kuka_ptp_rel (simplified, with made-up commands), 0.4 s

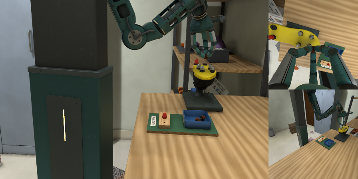R joints 67 17 114 36 -96 126, 311 -376 1061, 10 -22 -97, -99 2 -10, 8, tips 0 -12 153, 11 6 152, -11 6 152. Torso joints 814. Base. Camera -880 -432 1207, 93 28 -25, 29 -96 1

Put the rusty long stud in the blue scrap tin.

PTP_REL {A1 14.40, A2 -7.29, A3 8.50, A4 2.84, A5 0.83, A6 -1.49}
GRIP(0.0)
SET_index({index_x 1.4, index_y -1.3, index_z -0.5})
